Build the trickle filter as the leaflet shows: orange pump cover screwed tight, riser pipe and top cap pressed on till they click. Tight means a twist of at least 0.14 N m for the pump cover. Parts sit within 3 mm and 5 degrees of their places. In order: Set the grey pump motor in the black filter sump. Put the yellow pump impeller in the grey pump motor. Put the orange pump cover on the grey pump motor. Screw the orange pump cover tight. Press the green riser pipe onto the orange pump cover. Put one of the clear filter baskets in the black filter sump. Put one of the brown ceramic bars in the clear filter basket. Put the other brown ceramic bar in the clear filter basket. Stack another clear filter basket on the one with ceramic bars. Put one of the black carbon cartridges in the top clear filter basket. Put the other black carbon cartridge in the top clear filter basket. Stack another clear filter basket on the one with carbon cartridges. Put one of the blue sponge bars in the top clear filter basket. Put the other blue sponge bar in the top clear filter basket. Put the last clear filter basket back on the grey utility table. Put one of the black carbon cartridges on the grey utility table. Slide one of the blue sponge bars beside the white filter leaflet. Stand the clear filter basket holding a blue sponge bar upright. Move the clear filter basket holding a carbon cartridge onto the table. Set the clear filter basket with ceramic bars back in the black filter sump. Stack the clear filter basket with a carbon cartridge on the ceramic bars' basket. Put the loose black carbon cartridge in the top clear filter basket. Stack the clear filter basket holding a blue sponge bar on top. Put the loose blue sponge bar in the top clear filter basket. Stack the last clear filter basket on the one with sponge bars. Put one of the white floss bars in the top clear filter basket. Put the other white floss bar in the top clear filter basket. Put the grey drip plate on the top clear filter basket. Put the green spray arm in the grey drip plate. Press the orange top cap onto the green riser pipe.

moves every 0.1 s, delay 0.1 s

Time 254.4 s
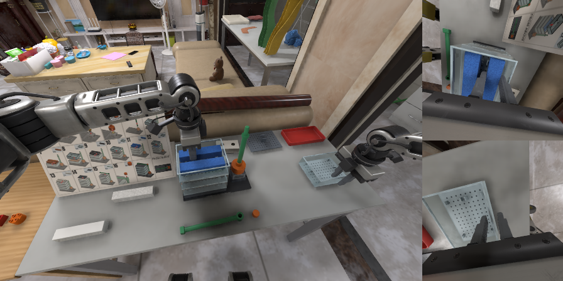C548 R616628319500600500519500402023e628534258 L487598325500600500481500598028e420544297

R500502499
hold
R500500500500500500478
hold
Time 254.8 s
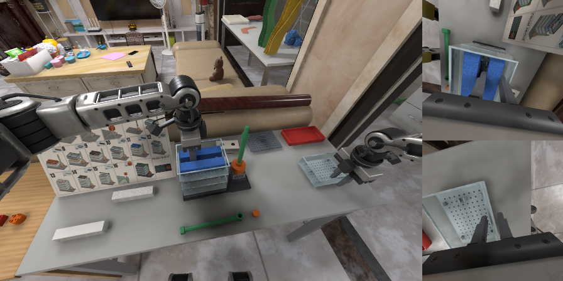C548 R616629319500600500519500402023e627535259 L487598325500600500481500598028e421544297

hold
hold
R500499500
R500496500
R500490500
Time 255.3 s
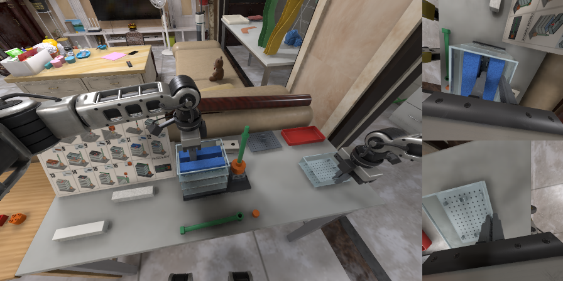C548 R616629319500600500519500402003e627535259 L487598325500600500481500598028e421544297

R500482500
R500475501
R500472501
R500473500
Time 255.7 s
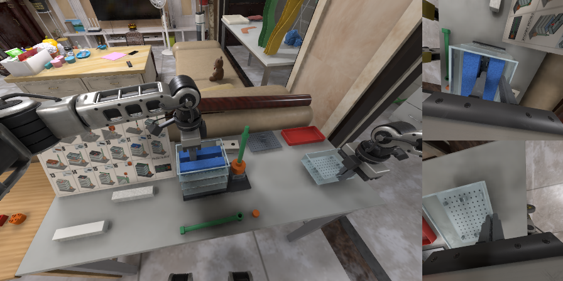C548 R616622319500600500519500402003e629533256 L487598325500600500481500598028e421544297

R500479500
R500487500
hold
hold
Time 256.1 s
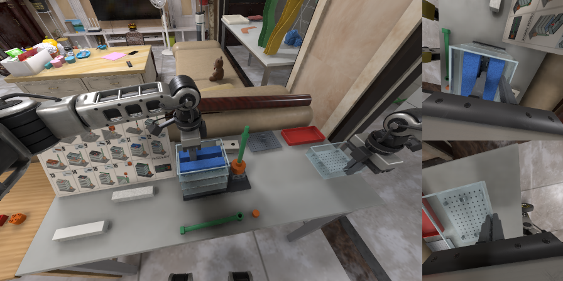C548 R617613319500600500519500402003e630531253 L487598325500600500481500598028e421544297

hold
L500501500
R500498500 L500500500500500500514
R500494497
R501488492 L500499499
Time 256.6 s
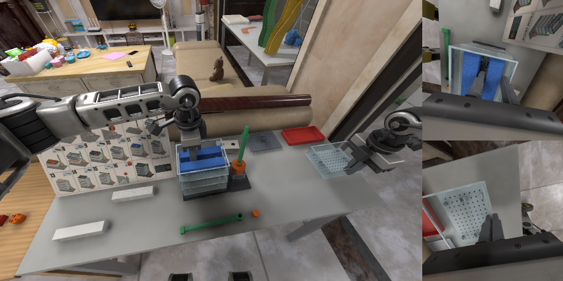C548 R617612318500600500519500402003e630531253 L487598325500600500481500598042e421544297

R501479484 L499493500500500501493
R502469477 L499486501
R502462472 L499476500
R500459469 L497471498
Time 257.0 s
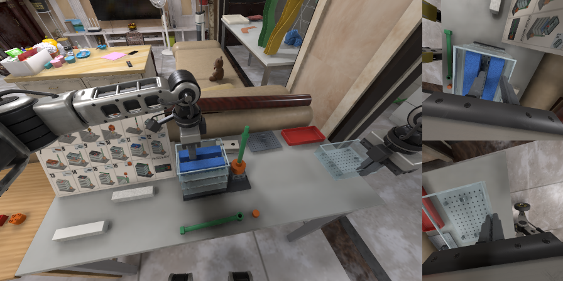C548 R617601311500600501519501402003e632529244 L487594325499600500481500598035e421543298

R491460469 L487480493
R481463470 L475494487500500500505e475494490
R467471477 L464504480
R455480484 L457508477
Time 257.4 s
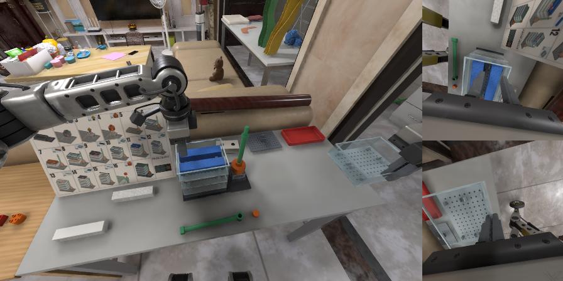C548 R612585298500600501518501402003e632528229 L480588321499600500481500598040e415539296

R449489490 L454510475
R447494493 L453510475
R446497494 L453509474
R446497495 L453509474
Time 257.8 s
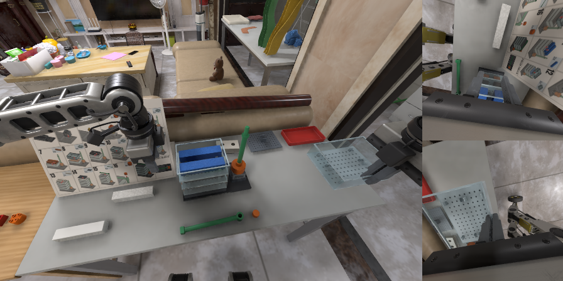C548 R590581293500600500518500402003e632528233 L460592310500600500481499598040e396539283

R446496496 L453509475
R446497495 L453509475
R446497495 L453509474
R447496495 L453509474
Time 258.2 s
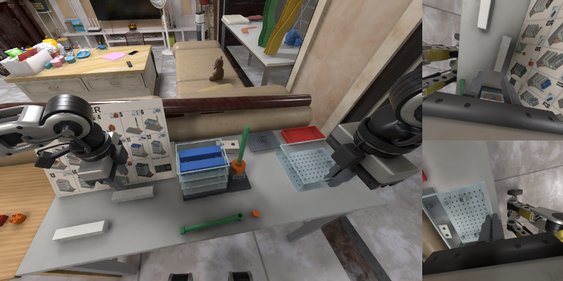C548 R567579291500600500519500402003e630527252 L439596299500600500481499598040e381538263

R447496496e472482557 L453511475
R447497496e463478557 L454513475
R447496496 L455518476500500499500
R446496495 L458523477
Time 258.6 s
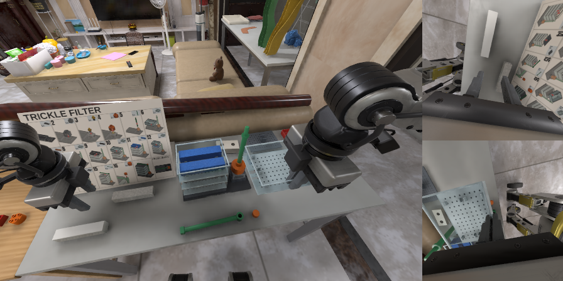C548 R544578289501600500519500402003e618522277 L419601288500600500481500598040e373531238

R446496495 L460529479
R447497496 L463533480
R447497496e442492531 L469534483
R447496497 L476532487
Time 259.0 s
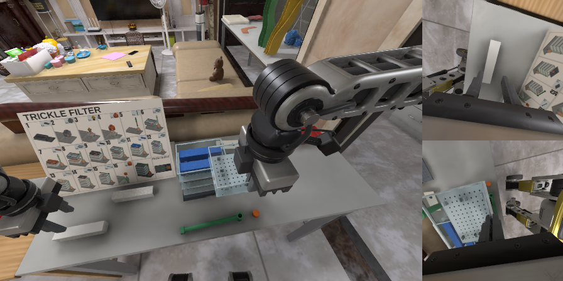C548 R520576287500600500519500402003e595519297 L403614279500600500481500598040e372525223

R450496506 L486525493
R455497518 L495517497
R469498533 L499508500
R484500544
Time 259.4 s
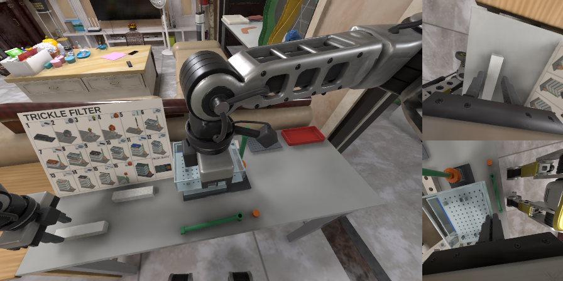C548 R500575291500600500519500402003e572517305 L398624276500600500481500598040e373526223

R495507542 L500500500
R498514532
R499516518
R500514506
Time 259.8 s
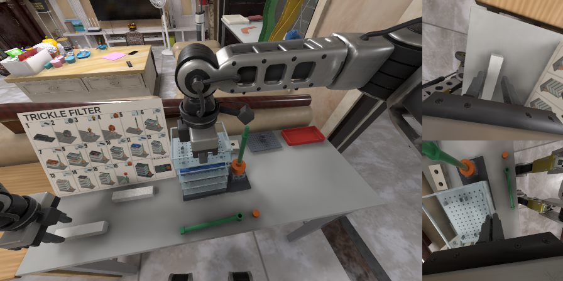C548 R497579307500600500518500402003e569520306 L397624276500600500481500598040e372526224

R501508501
hold
hold
hold
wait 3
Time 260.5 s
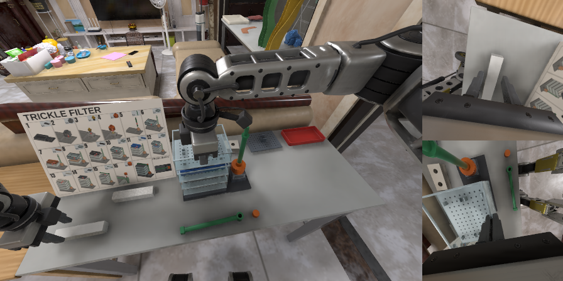C548 R497582307500600500519500402003e569522307 L397624276500600500481500598040e372526224

R500503501
R500507501
R500509501 L501504501
R499509501 L501508501
R499507500 L500513500
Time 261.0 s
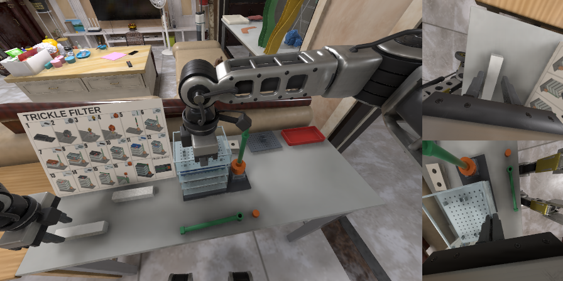C548 R497585308500600500519500402003e569524307 L398625276500600500481500598040e372526224

R500505500 L500516500
R501503500 L500514501
L500509500
R500501499
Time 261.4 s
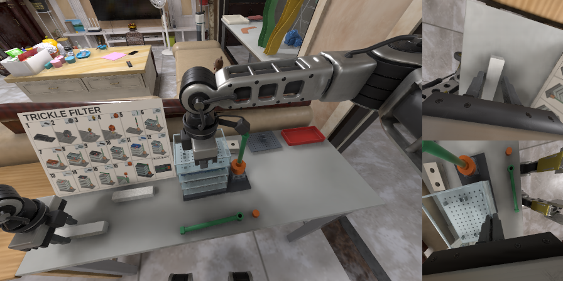C548 R497587308500600500519500402003e569525307 L398631277500600500481500598040e372529228

L500501500
R500501499500499500500
L500500500500500500461
R500501500
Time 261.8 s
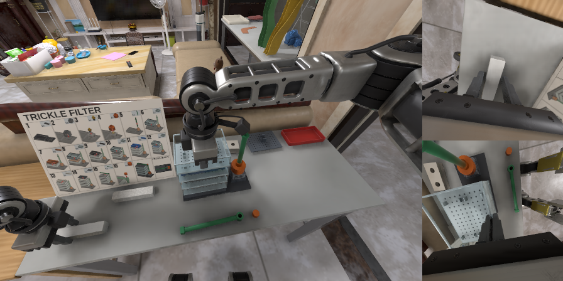C548 R497587308500600500519500402003e569525307 L398632276500600500481500598040e372529228

R500501500500500500500
hold
L500499500
L500495500
L500489500
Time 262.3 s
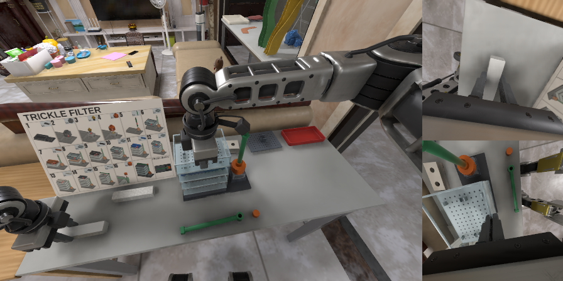C548 R497587308500600500519500402003e569525307 L398632276500600500481500598028e372529228

L500481500
L500476501
L500479500
L500486500
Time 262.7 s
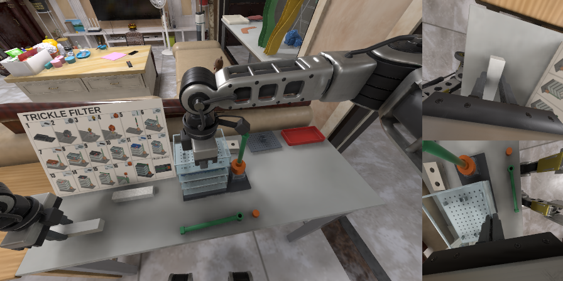C548 R497587308500600500519500402003e569525307 L398624276500600500481500598028e372526224

L500493500
hold
hold
hold
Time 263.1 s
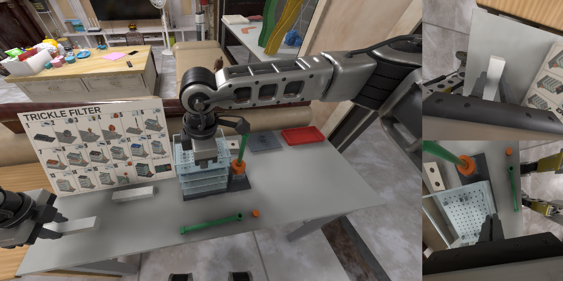C548 R497587308500600500519500402003e569525307 L398620276500600500481500598028e373524222

hold
R500501500500500500515
R500501500500500500513
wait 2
R500499500 L501499500
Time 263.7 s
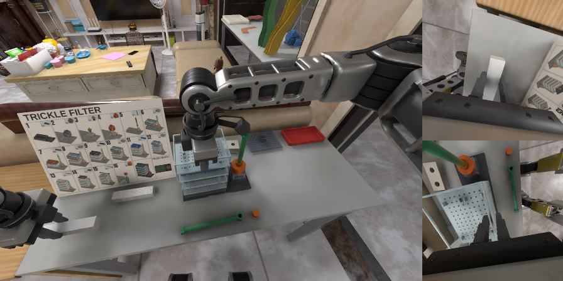C548 R497587308500600500519500402016e569525307 L398620276500600500481500598028e373524222

R500493500 L503495502
R501485500 L507489504
R505475501500502500500 L513478507e500503499
R511468501500504501500 L519468510e500504499
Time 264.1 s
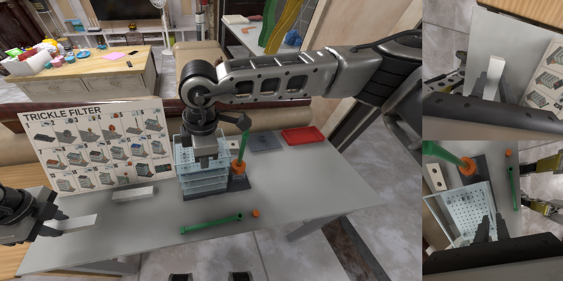C548 R497583308500600500519500402016e569524307 L400617277500600500481500598028e373524222

R526476502500509501500 L524461512
R540489504500514501528 L526458514
R549497505499517502500 L527457514
R552500507500519502500e553500477 L528456515
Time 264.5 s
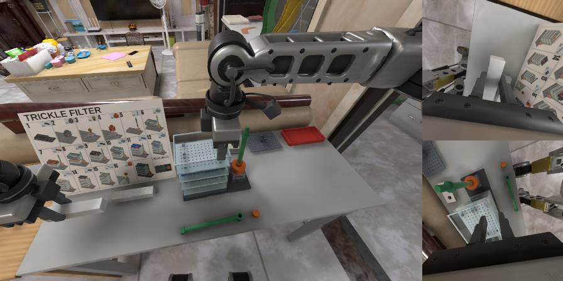C548 R510575309498600501503501400041e580519304 L410600283500600501481499598028e372526223

R552501511500519502500e547499474 L529457515
R549500516500519502500e542502473 L531460516
R546500522500519502500 L535466519
R544500528500519501500 L539472522
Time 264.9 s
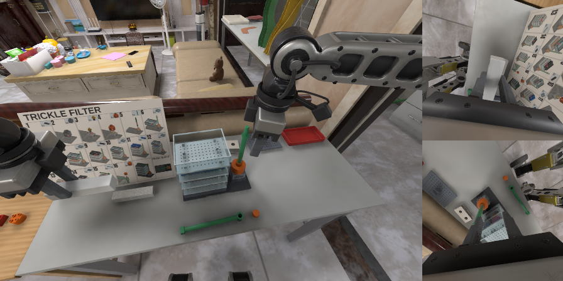C548 R532574315494600502474500403044e602519293 L423581290500600501481499598028e372528235

R541501533501519501500 L543479524
R538503537501519502500 L545486525
R534507538501519502500 L547491525500500500500
R529512538501519501500 L547494525
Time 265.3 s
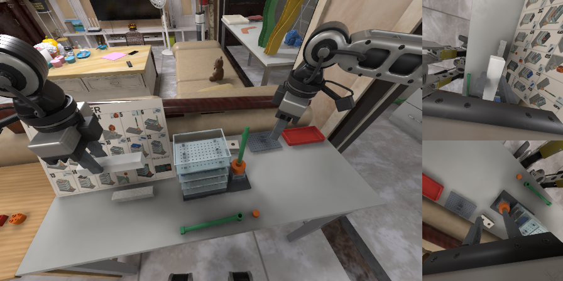C548 R549575330492600504448500415044e611522285 L441573300500600500481500598028e379531260

R522520537502519501500 L547495525e534498548
R515527537502519501500 L547495525
R510534536502519501500 L547494526
R506540535502519501500 L547494526
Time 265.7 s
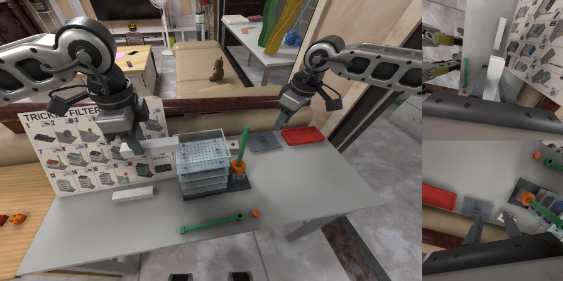C548 R558585346492599508426500433044e610526286 L462571311500600500481500598028e394531282

R504543535503519501500 L546495525e542486530
R503543536503519501500 L544496524e541482524
R502543535503519501500e474519518 L538500521
R502543535503519501500 L529505516
